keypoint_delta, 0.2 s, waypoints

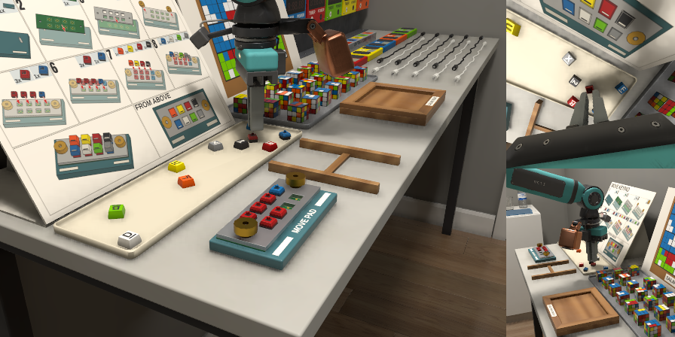R 3 254 775, 0 100 0, -18 0 98, 9. Camera 293, 0 40 92, 100 1 0

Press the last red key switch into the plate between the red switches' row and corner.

R500511499499500506500500497
